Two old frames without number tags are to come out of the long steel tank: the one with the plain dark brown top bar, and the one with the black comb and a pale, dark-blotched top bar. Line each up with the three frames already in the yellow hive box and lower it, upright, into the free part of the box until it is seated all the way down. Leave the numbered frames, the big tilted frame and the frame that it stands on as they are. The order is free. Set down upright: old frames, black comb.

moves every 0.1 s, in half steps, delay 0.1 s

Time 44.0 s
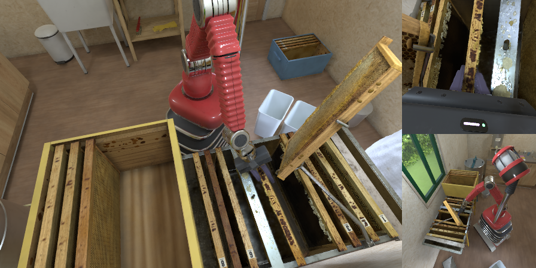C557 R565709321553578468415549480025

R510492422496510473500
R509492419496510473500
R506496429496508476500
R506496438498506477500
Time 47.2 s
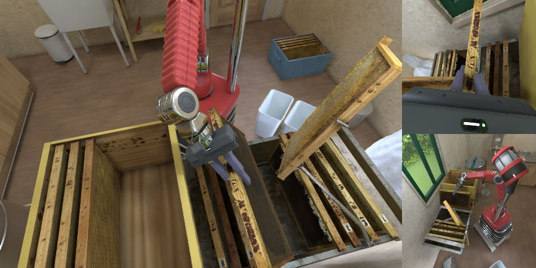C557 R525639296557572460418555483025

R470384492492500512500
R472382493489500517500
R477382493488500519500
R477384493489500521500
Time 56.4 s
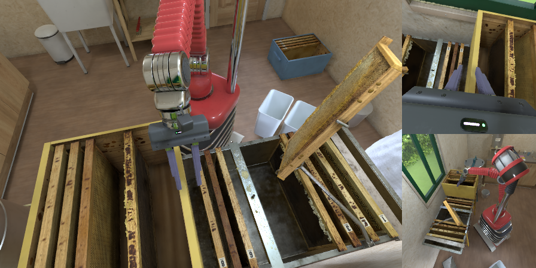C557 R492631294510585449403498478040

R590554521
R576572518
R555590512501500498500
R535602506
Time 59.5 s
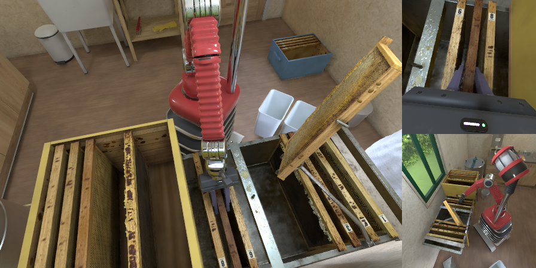C557 R516708294511586450402500478034

hold
hold
hold
R499498502500500500466
hold
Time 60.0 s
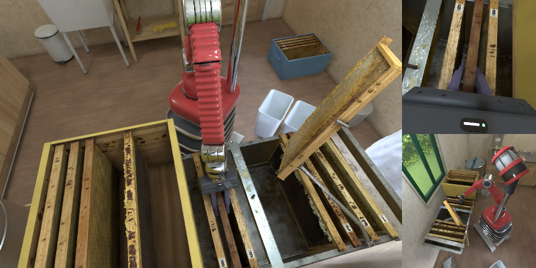C557 R516711293511586450402500478034

hold
hold
hold
hold
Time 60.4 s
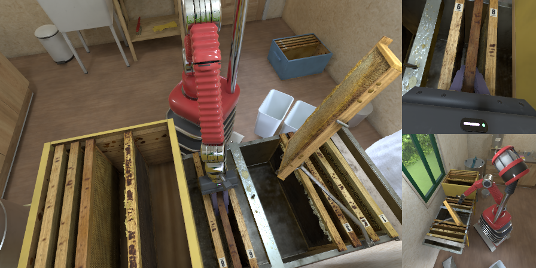C557 R515711293511586450402500478025

R502490501
R503474499
R503452499
R502428496
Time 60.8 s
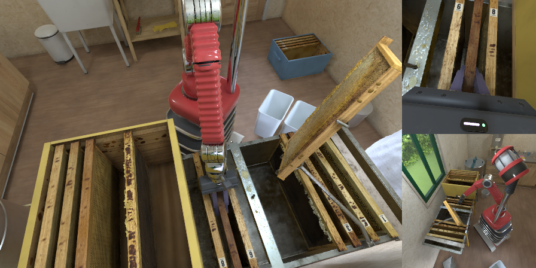C557 R516711293511586450402500478025

R500406496
R500380500
R499368502
R500364500
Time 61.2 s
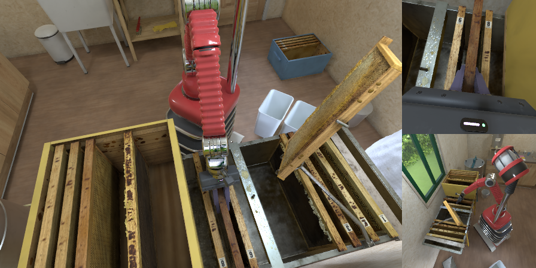C557 R516694293510587452402500478025

R501368498
R501364498
R501364498
R501366498
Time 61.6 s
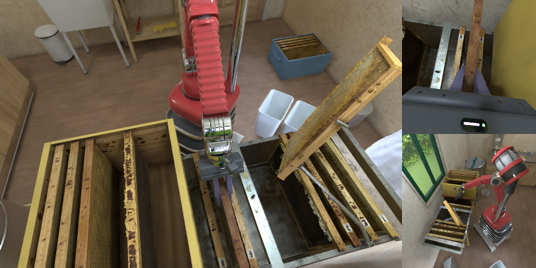C557 R516673293510587452402500478025

R498366499
R498364499
R496364498
R493364496
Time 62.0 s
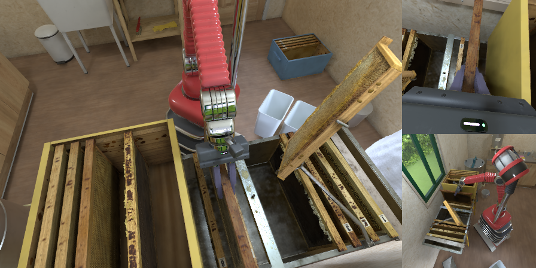C557 R515650293511587452402500478025

R491366496
R489366495
R488366496
R487366496
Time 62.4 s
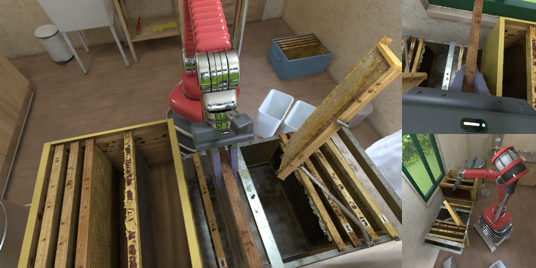C557 R514626293511587453402500478025

R487366496
R487368496
R484368496
R478370496
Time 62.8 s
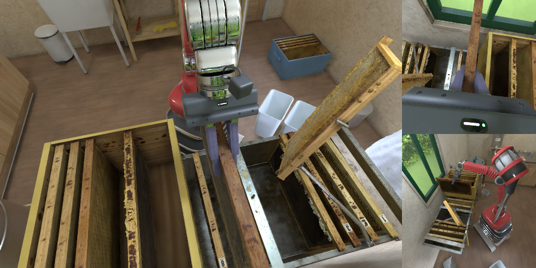C557 R511603292511587453402500478025

R459382488
R435400483
R411428478
R395456477
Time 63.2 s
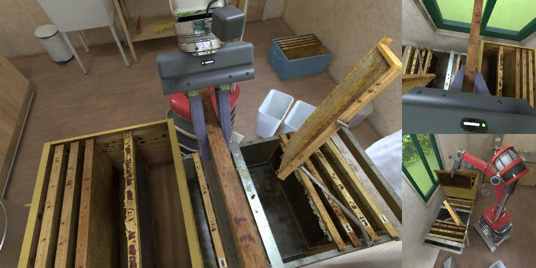C557 R503582290512587452403500477025

R386480477
R386492477
R400504481
R419520484
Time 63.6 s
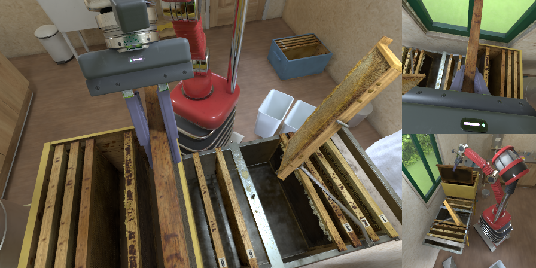C557 R481578284512586451403500477025

R445528493
R466526501
R487514504
R498500504
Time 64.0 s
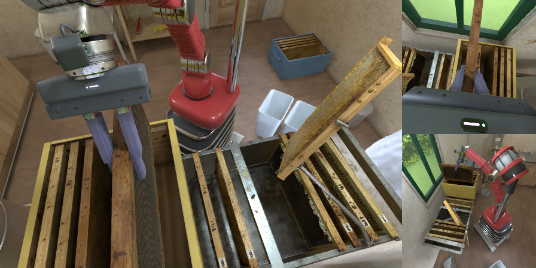C557 R468586281511586450402499478025

hold
hold
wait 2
R501486507
R503486508
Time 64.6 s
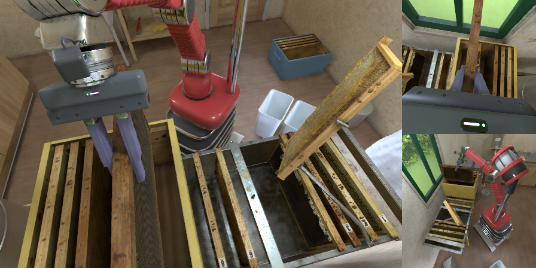C557 R468588280511586450402500478025

hold
hold
hold
R499500506499498502500
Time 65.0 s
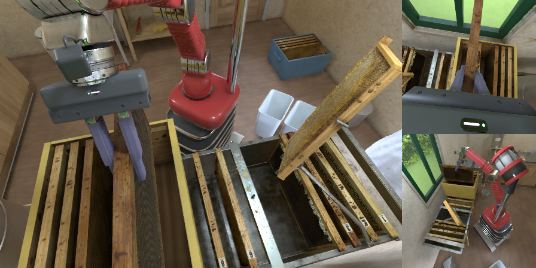C557 R468588281511586451402500478025

R498514508
R497522510
R499520511
R500518509
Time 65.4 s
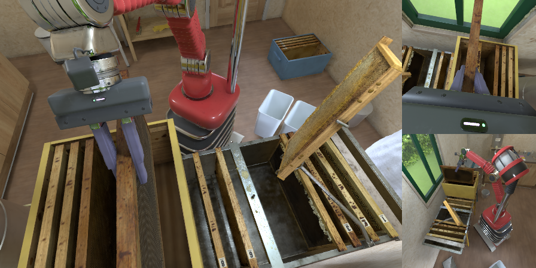C557 R468592281511586450403499477025

R501520507
R501518507
R501514507
R499502506
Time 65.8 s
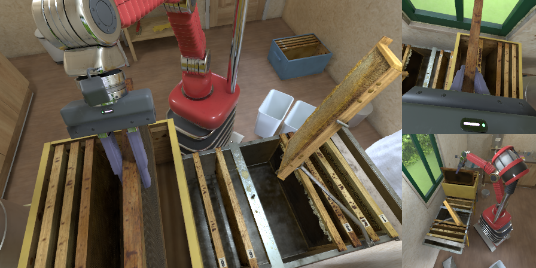C557 R468599281511586450403499477025

hold
hold
hold
hold
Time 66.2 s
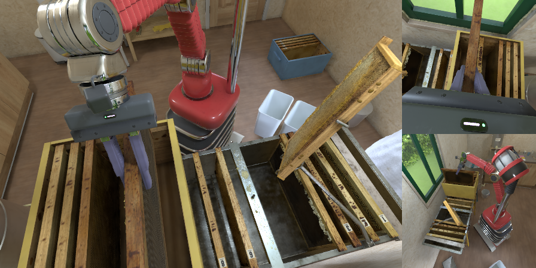C557 R467601282511586451403499477025

R501500503
R501516503
R502538501
R501550503
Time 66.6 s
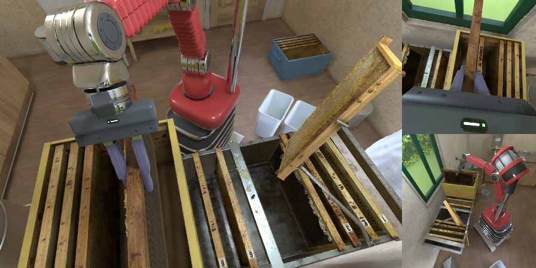C557 R468605281511586449403499477025

R501564503
R500572504504498500500
R502578505
R500580504
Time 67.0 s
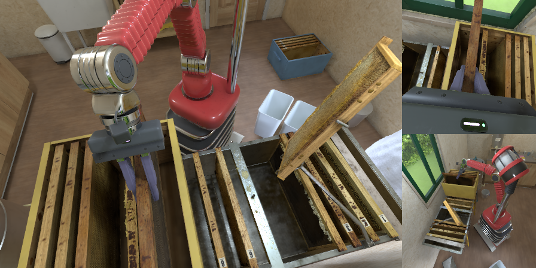C557 R468621281511586450403499477025

R502576505
R501568507
R501552507
R500538504
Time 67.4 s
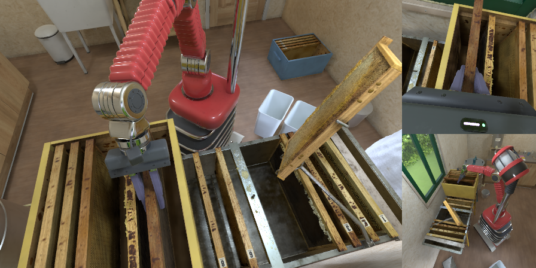C557 R468639281511586450403499477025

R500522504
R500516504
R500510504
R499510506
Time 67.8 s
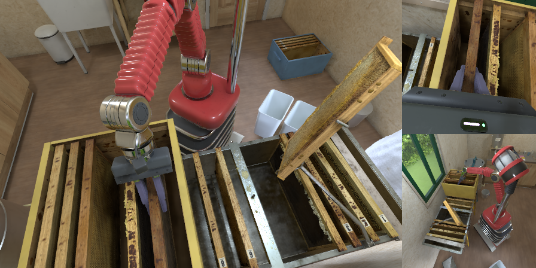C557 R468646281511586451403499477025

R500510504
R500508504
R500502504
hold
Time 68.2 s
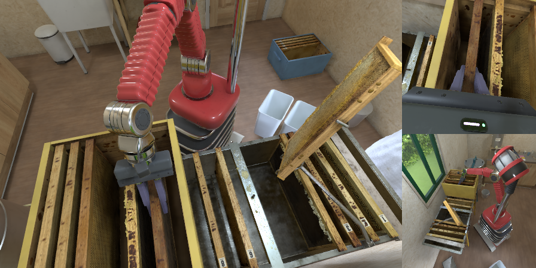C557 R468650281511586451403499477025

hold
R501510503501500503517
R501512503
R501514503
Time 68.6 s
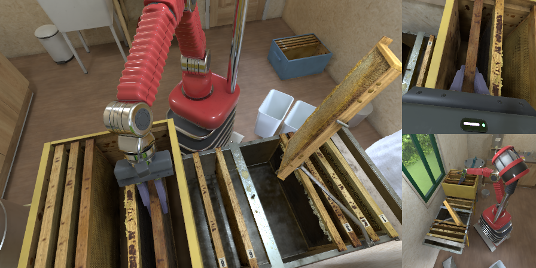C557 R468650281511586451403499477025

R501516503500500500500
hold
R501500503
R502492501
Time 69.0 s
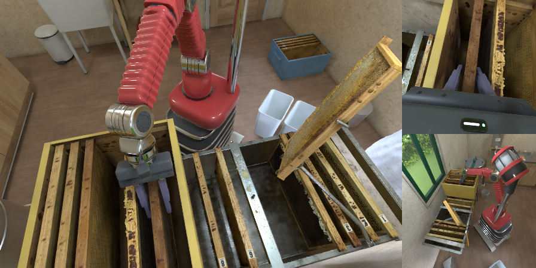C557 R468652281511586451403499477042

R501486503
R498466508
R496440518
R496412527
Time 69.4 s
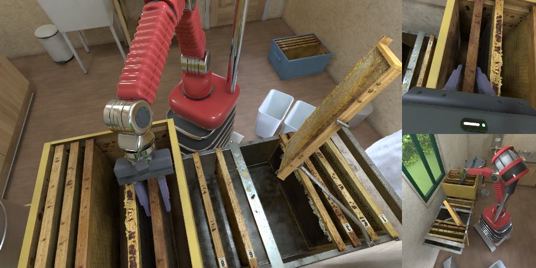C557 R468648282511586451403499477042

R496398536498500499500
R498396553492500498500
R500404567488500496500
R505414576485502495500
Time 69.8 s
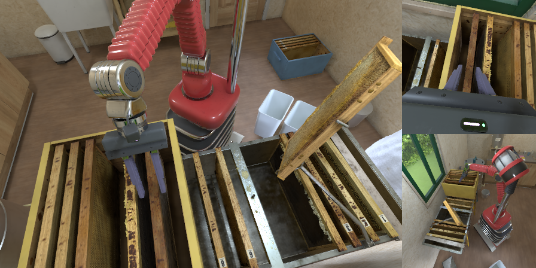C557 R467628290511584448403499477042

R505424574483502494500
R505438565485500495500
R503454548488500496500
R501474525
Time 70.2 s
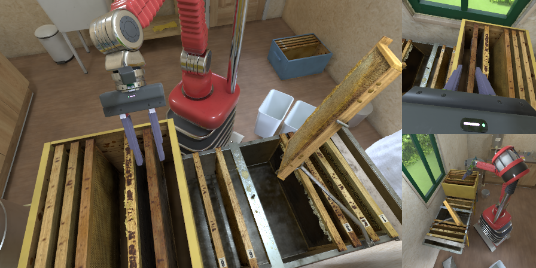C557 R467614304514578439403500478042

R502488510
hold
hold
hold
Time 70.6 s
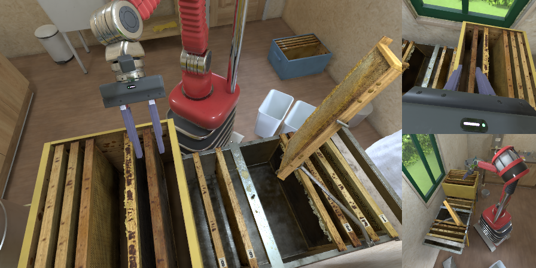C557 R467612306514577438402500478042

hold
hold
R498500499
hold
R498498499
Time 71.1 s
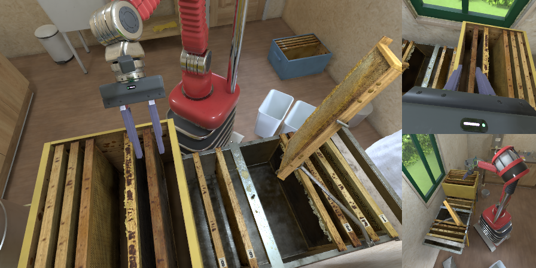C557 R467613306514577438402500478042

hold
hold
R500498500
hold
